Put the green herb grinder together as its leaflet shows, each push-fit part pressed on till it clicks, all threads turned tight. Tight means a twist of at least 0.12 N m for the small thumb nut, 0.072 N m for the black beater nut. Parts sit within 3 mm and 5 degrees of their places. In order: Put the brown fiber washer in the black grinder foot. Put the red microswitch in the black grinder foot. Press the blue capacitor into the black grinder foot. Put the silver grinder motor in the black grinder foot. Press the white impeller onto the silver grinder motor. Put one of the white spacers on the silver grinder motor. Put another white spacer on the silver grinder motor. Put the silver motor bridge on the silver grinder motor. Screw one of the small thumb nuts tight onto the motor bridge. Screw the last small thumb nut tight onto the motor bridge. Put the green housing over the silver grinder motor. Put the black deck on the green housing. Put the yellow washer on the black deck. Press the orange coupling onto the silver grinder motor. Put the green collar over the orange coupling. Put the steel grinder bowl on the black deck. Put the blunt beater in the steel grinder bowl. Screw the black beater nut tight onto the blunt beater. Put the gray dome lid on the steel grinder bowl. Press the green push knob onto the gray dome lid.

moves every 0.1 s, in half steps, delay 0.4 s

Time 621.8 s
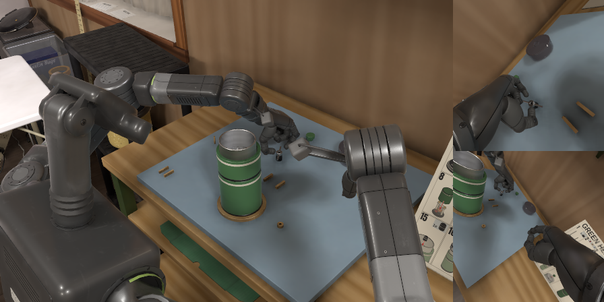C536 R544638398499600500534501594000t533578595i529610622m505540564r490538559l478537554e535627307 L521673490500600500411500455026t518480617i515422621m506457573r490459564l478459556e423630503

hold
Ll501501501
hold
hold
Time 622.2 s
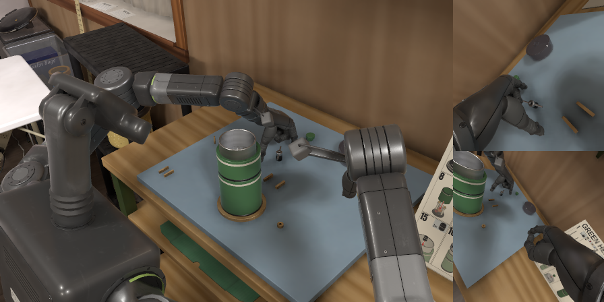C536 R544638398499600500534501594000t533578595i529610622m505540564r490538559l478537554e535627307 L521673490500600500411500455068t515510624i515399625m506457574r490459566l478460558e423630503

Ll500501501
Li500497499
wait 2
L496482500t500492502i500503501
L496470500t500486501i500509501
L498470500500510500500t500484501i500512501e498486498
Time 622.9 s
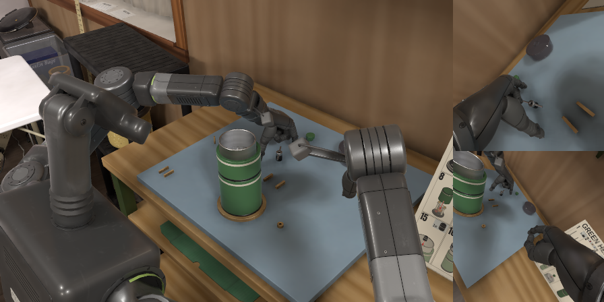C536 R544638398499600500534501594000t533578595i529610622m505540564r490538559l478537554e535627307 L521673490500600500411500455071t515513623i515396624m506457574r490459566l478461560e423630503

L498482500500520500500t500488500i500512500e494496502
L498488502500526500500t500488500i500511500e492502504
L498488500500528498500t500488500i500512500
L498486500500528498500t500488500i500512500
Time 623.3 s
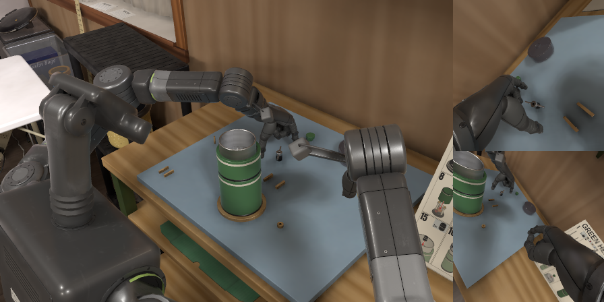C536 R544638398499600500534501594000t533578595i529610622m505540564r490538559l478537554e535627307 L521669490500600499411500455057t515502624i515403626m506457574r490459566l478461560e423629502

L496486498500528500500t500490500i500512500
L498486498500528500500t500491500i500512500
L498488498500528500500t500493500i500506500
L498488498500526500500t500498500i500504500
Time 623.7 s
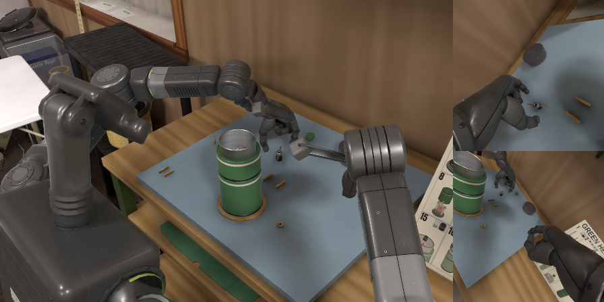C536 R544638398499600500534501594000t533578595i529610622m505540564r490538559l478537554e535627307 L521667490500600500404500472034t515486624i515418626m506457574r490459566l478461560e421628503

L496488498500526500500
L498488498500528500500t501492498i501511497m500500499r500500499l501499499
L498492500500526500500t500498500i500501500m500499500r500501500l501500500
L498494498500522500500t501493499i501507499m500500499r500500499l500500499
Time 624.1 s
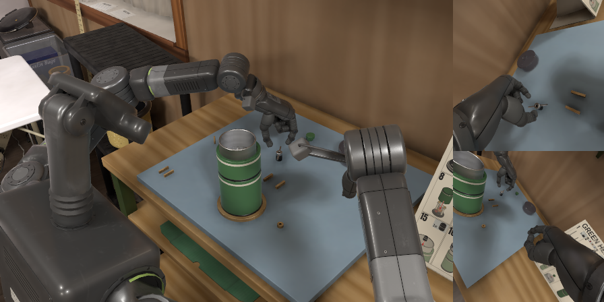C536 R544638398499600500534501594000t533578595i529610622m505540564r490538559l478537554e535627307 L521664490500600500400500494017t515476624i515430626m506457574r490459566l478461560e421630504

L496496498500520500500t499502501i499495501m500500501r500500501l500500501
L496496500500520498500
L496500500500520500500
L498506500500516500500t500502500
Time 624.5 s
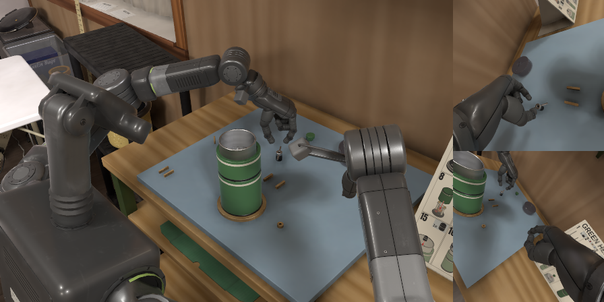C536 R544638398499600500534501594000t533578595i529610622m505540564r490538559l478537554e535627307 L521663489500600500401500511011t515472624i516436625m506456574r490460566l479461559e422632503

L498512500500512500500r500500499
L498516500e502506500
L496514500e498502502
L496508500
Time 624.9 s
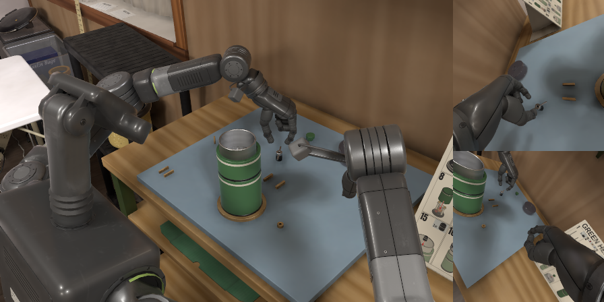C536 R544638398499600500534501594000t533578595i529610622m505540564r490538559l478537554e535627307 L521663489500600500403500524014t515474624i515432625m506457574r490460567l479461560e423634503

hold
hold
hold
hold
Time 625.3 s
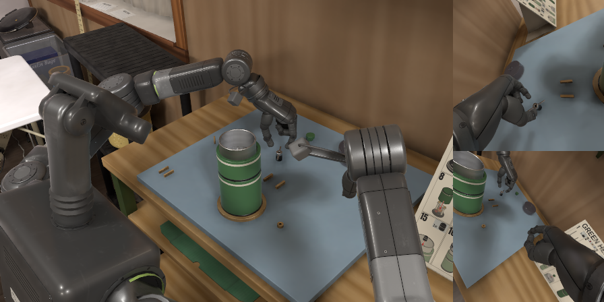C536 R544638398499600500534501594000t533578595i529610622m505540564r490538559l478537554e535628307 L521667489500600500404500527015t515474624i515432625m506457575r490460566l479461560e423635504

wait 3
L498510502
L498522502
L496526502500502500500
L496520502
L496510500
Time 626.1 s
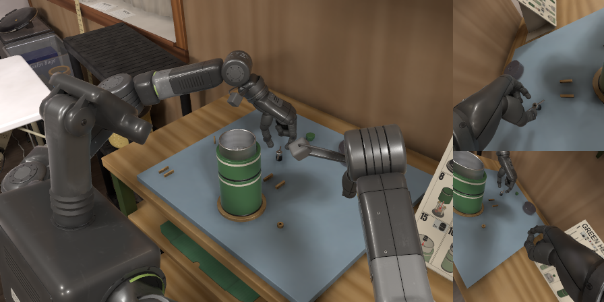C536 R544638398499600500534501594000t533578595i529610622m505540564r490538559l478537554e535627307 L521667489500600500404500527015t515474624i515432625m506457575r490460566l479461560e423635504

hold
hold
hold
hold
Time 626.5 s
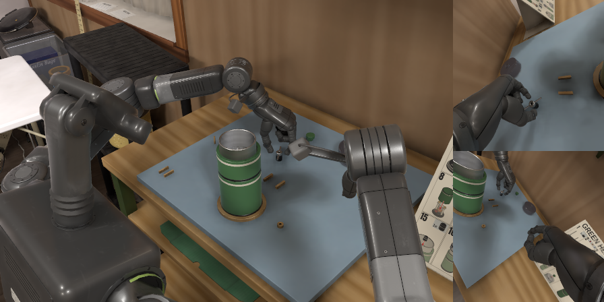C536 R544638398499600500534501594000t533578595i529610622m505540564r490538559l478537554e535628307 L521672489500600500404500528015t515474624i515432625m506457575r490460566l479461560e422638504

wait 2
Lt500495500i500505500
hold
Lt500495500i500505500
Lt500496500i500505500
Lt500496500i500505500
Lt500496500i501505500
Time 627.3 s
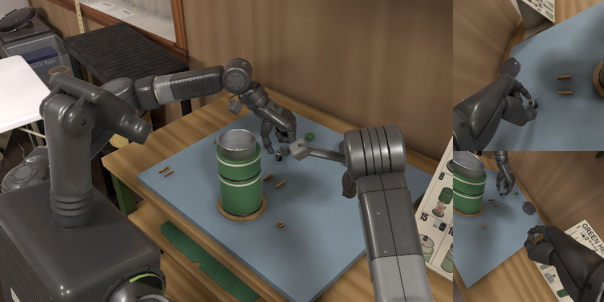C536 R544638398499600500534501594000t533578595i529610622m505540564r490538559l478537554e535628307 L521672489500600500404500528010t515471624i515436625m506457574r490460566l479461560e422638504

Lt500499500i500502500
Lt501495498i501506498m500500499r500500499l500500499
Lt501491497i502510496m500500497r500500497l500500497
Lt501488496i502511496l501500497
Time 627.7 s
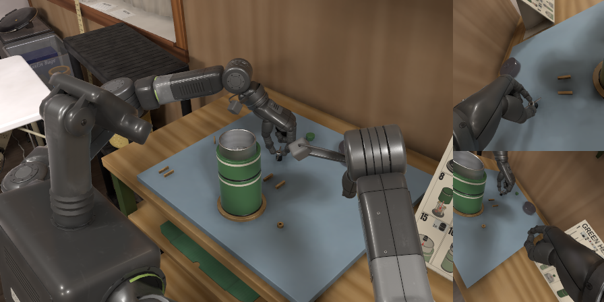C536 R544638398499600500534501594000t533578595i529610622m505540564r490538559l478537554e535628307 L521672489500600500404500528005t515468625i515440626m506457574r490460566l479461560e422638504

Lm500500497r500500497
Lm500500497r500500497l501499497
Lm500500497
Lm500500497r500500497l500500498
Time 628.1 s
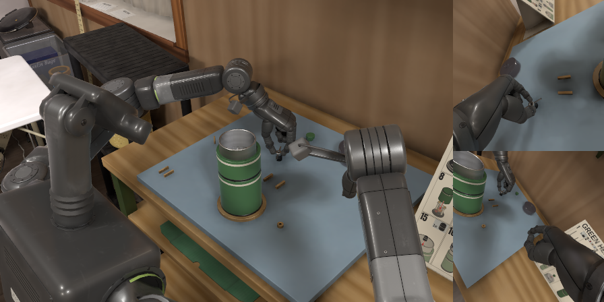C536 R544638398499600500534501594000t533578595i529610622m505540564r490538559l478537554e535628307 L521672489500600500404500528003t515467624i516442625m507456573r490460564l479461558e422638504

Lm500500497r500500497l500500498
hold
Lm500500497r500499498l500499498
hold
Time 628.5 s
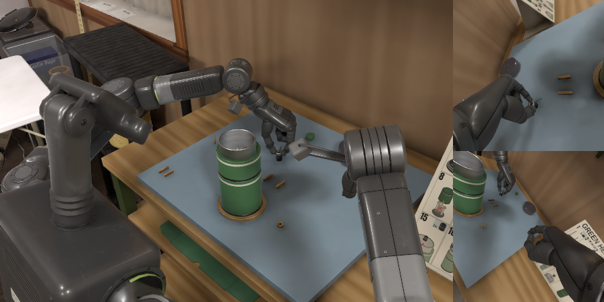C536 R544638398499600500534501594000t533578595i529610622m505540564r490538559l478537554e535628307 L521672489500600500404500528003t515467624i516441625m507456569r490460561l479460555e422638504

L496498502t502489497m500500497r499499499l500499498
hold
Lm500499498r500499499l500499499
hold
hold
